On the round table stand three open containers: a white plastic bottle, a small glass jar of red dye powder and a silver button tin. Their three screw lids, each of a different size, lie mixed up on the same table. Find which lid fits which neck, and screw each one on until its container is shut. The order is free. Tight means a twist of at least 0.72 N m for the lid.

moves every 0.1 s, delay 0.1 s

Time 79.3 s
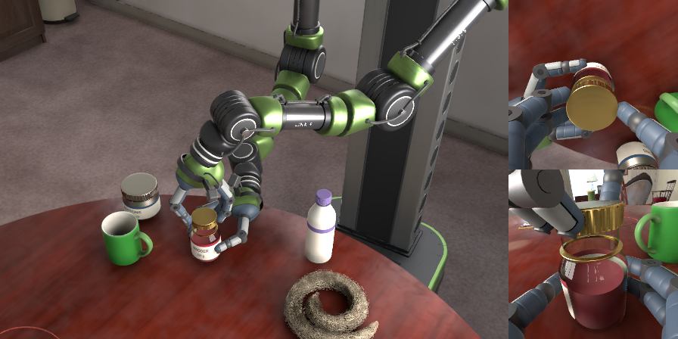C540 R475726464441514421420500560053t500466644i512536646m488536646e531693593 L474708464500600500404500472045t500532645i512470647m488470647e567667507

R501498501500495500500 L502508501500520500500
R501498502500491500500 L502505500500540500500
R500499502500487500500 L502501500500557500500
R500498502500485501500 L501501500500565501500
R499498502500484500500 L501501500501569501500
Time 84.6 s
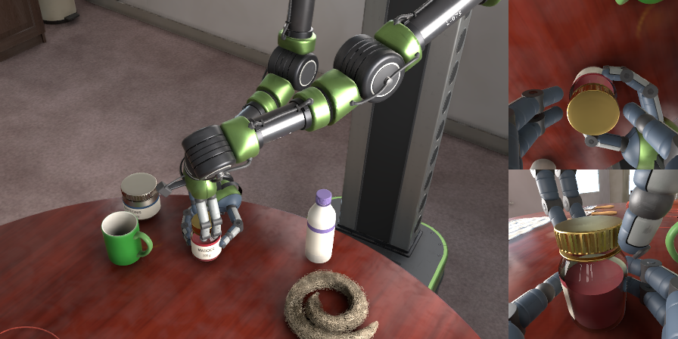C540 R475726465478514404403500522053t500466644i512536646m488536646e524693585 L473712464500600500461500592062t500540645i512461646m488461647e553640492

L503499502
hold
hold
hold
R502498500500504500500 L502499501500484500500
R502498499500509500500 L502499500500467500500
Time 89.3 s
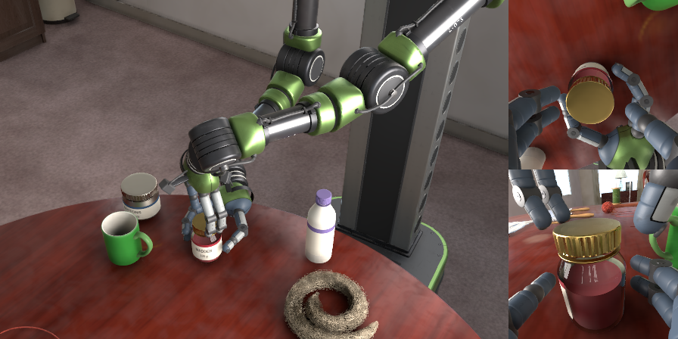C540 R475726465458514410410500543079t500451645i512547646m488547646e530693591 L474708465500600500450500587067t500542645i512458647m488458647e557649495

R508496516 L523457506
R511495523 L526459507
R512491531500499500500 L523466506
R512486537 L518476505
R510481540 L511486503
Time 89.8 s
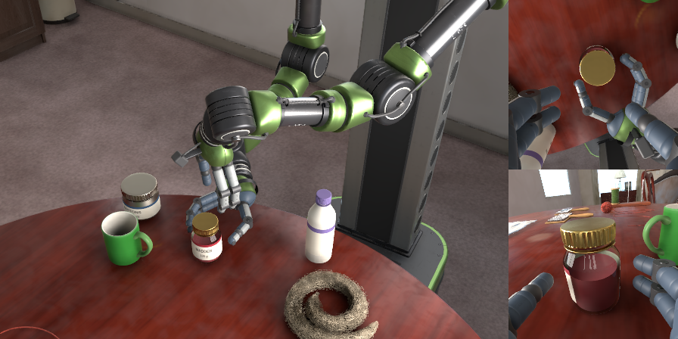C540 R478725471458514411410500543082t500450645i512549646m488549646e534693597 L482693467500600499450500587067t500542645i512458647m488458647e562656497

R507477540
R505477535
R503480528 L502498500
R501486519
R501492511
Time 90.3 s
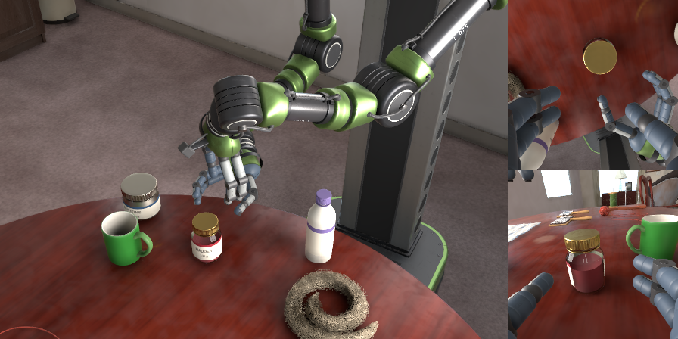C540 R480717485458515410409500542082t500450645i512549646m488549646e543692607 L484690467500600500450500587067t500542645i512458647m488458647e563658497

hold
R501498502
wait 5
L500500500
hold
hold
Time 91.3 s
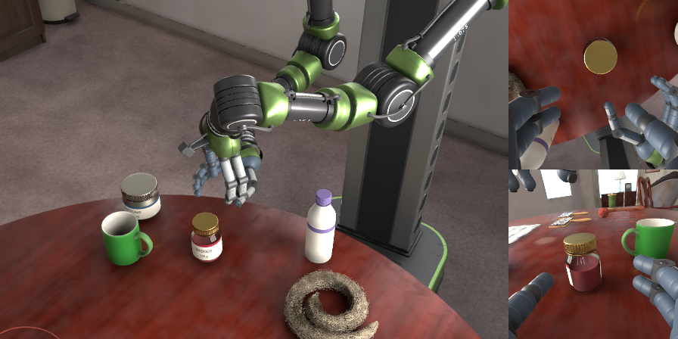C540 R480715488458514410409500542082t500450645i512549646m488549646e545691608 L484690467500600500450500587067t500542645i512458647m488458647e563657497

hold
hold
hold
hold
hold
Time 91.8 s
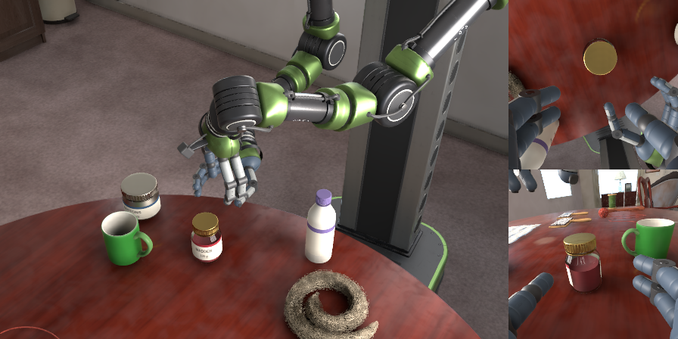C540 R480715488458514410409500542082t500450645i512549646m488549646e545691608 L484690467500600500450500587067t500542645i512458647m488458647e563657497

hold
hold
hold
hold
hold
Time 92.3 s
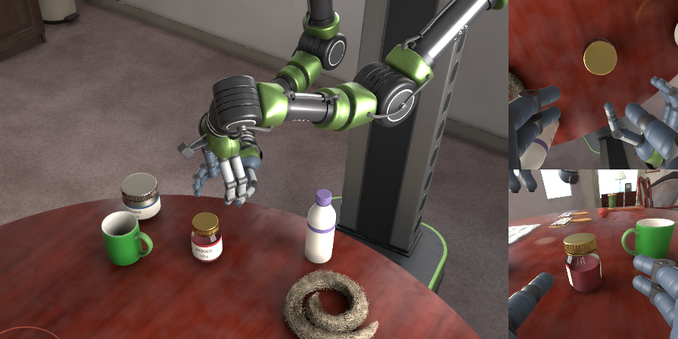C540 R480715488458514410409500542082t500450645i512549646m488549646e545691608 L484690467500600500450500587067t500542645i512458647m488458647e563657497

done
